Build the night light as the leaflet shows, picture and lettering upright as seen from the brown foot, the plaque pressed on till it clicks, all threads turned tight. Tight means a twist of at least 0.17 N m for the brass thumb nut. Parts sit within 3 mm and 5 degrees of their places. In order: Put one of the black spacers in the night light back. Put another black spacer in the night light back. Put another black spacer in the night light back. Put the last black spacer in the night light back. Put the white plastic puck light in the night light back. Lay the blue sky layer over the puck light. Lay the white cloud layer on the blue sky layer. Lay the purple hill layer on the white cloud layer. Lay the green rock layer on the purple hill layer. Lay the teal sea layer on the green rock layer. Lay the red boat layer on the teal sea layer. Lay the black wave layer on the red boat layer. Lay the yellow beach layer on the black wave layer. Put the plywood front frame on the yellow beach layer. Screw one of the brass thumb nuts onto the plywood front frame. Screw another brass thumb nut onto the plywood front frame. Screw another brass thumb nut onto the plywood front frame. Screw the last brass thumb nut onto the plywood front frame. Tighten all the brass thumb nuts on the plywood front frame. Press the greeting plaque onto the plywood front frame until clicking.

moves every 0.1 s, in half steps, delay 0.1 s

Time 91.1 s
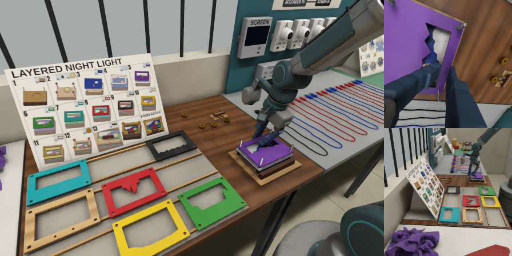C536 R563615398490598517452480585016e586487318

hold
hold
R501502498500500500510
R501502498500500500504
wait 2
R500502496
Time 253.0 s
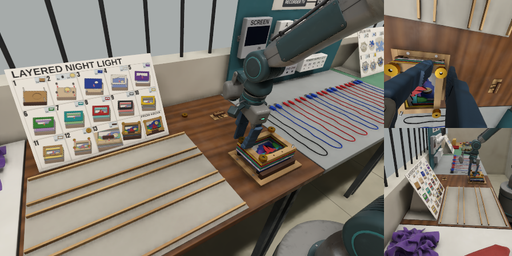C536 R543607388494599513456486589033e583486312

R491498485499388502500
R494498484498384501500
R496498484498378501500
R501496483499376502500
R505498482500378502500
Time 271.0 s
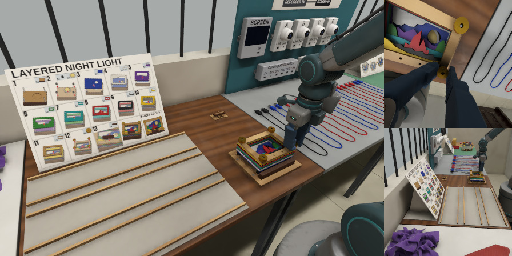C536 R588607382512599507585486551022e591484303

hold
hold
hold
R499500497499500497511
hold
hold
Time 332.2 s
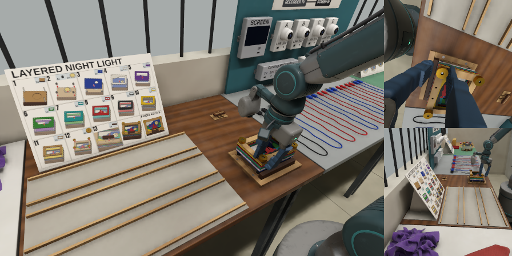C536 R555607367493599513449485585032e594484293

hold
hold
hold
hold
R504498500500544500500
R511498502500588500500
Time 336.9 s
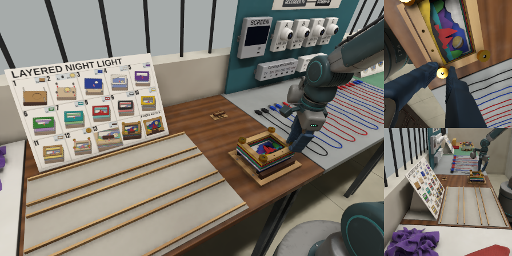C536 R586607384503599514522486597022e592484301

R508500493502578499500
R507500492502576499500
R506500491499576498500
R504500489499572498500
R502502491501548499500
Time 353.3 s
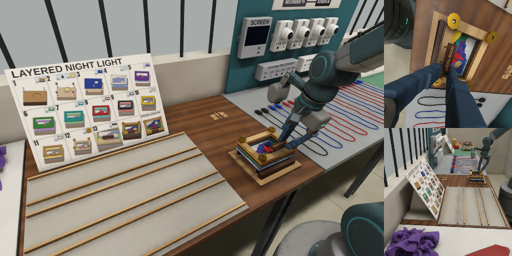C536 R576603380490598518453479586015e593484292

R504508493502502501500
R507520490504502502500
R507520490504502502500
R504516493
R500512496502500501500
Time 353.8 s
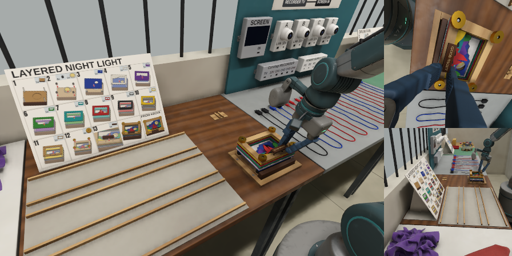C536 R577606379490597520455477586015e593484292

R499510497
R501504498
hold
hold
R501500498500500500510
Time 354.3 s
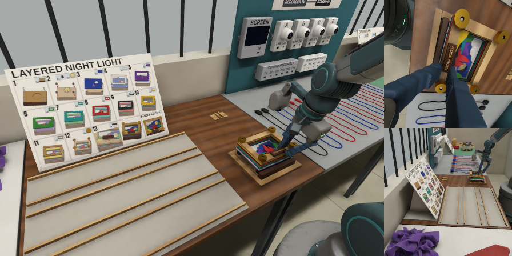C536 R577608379489597521455477586015e593484294

R501500498500500500505
hold
hold
R499498497
R490498493
R481496488
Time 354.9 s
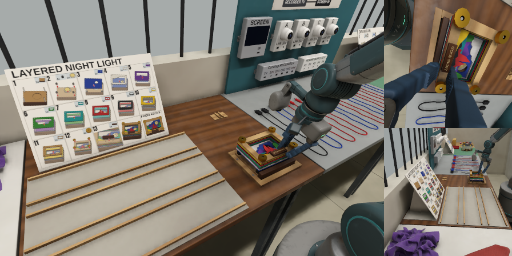C536 R577609379489597521455477586020e593484294

R477496488
R477496488502498501500
R477498488
R480498487
R487498491
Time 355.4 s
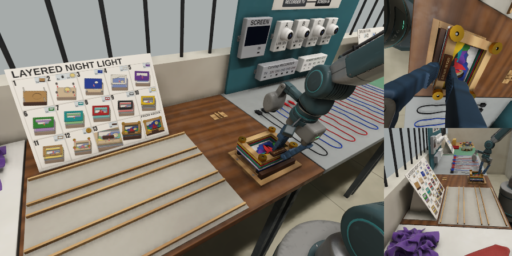C536 R572608376489597521454476586020e593484291

hold
hold
R501498498500500500488
hold
hold
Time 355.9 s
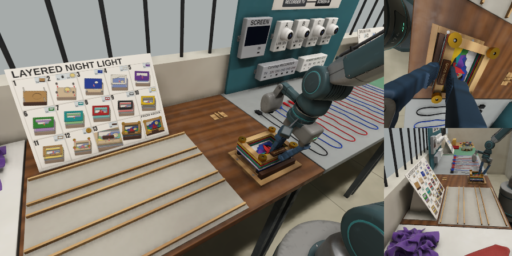C536 R570608375489597521454476586019e593484291

hold
R500498500
R500504500
R500512500
R500518500
R500524500
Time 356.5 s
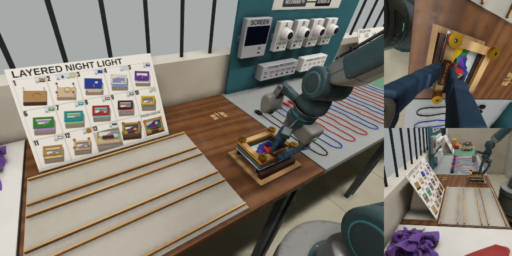C536 R570609375489597521454476586015e593484292

hold
hold
R499514502
R499506502
R499498502
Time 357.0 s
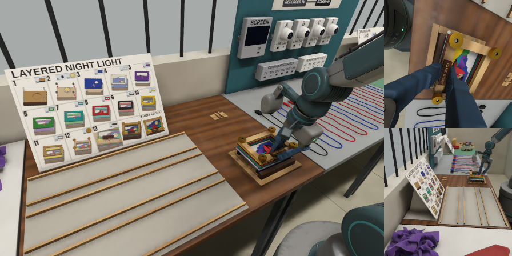C536 R570609375489597521454476586015e593484292

R499492502
R500492500
hold
R500494500502500501500
hold
hold
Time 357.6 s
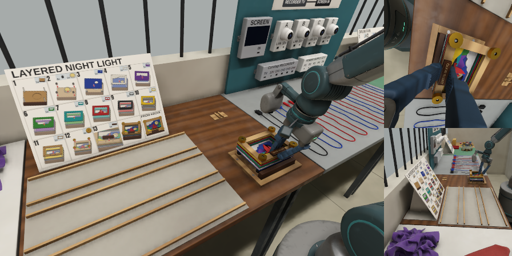C536 R570609375489597521454477586015e593484291

hold
R499498497
R499500497502500501510
R499500497502500501508
hold
hold
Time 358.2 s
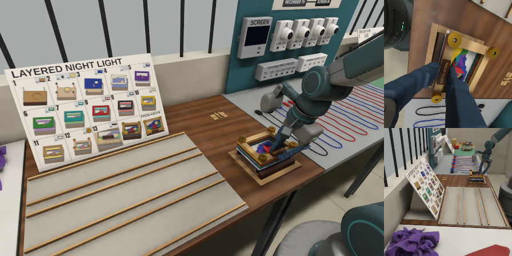C536 R570608375489597522454476585025e593484291

R501500498
hold
hold
hold
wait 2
R501478498
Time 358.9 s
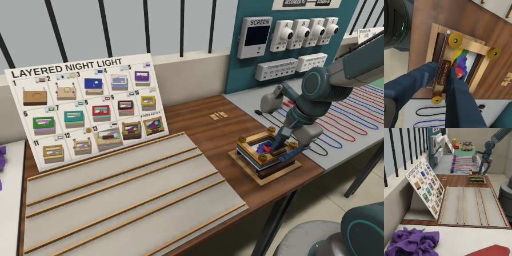C536 R570609375489597522454476585023e593484291

R500456500500500500540
R498434504498500499540
R493424512496500498540
R487418525493500496540
R479416534489500494540
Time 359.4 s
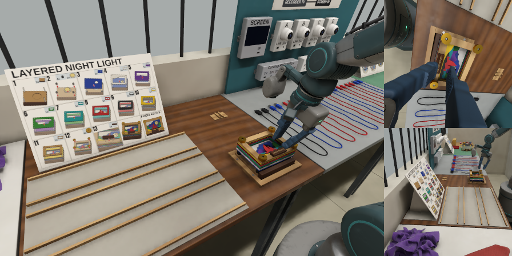C536 R569595377490597520454477586023e595485284

R477418542488500493540
R478422540488500493540
R483436532489500494528
R486454522493500496500
R493476510
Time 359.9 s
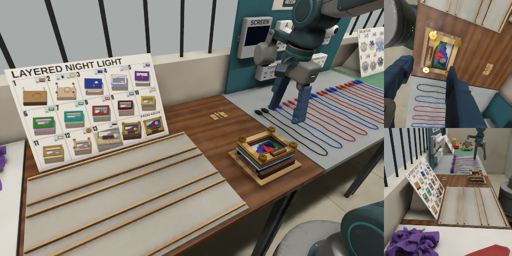C536 R564576387495599510453489587070e593484292

hold
R501498498
hold
hold
hold
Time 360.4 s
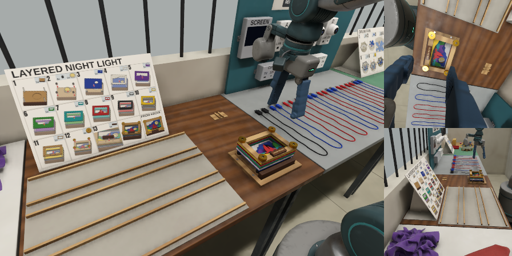C536 R563574388495599509453490587070e593484294

hold
hold
hold
hold
hold
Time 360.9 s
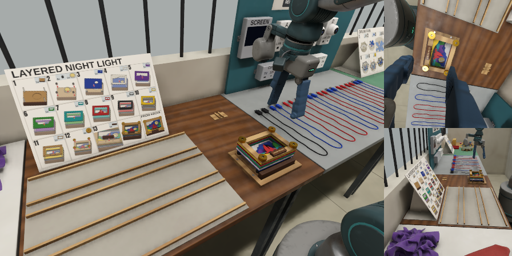C536 R563574388495599509453490587070e593484294

done
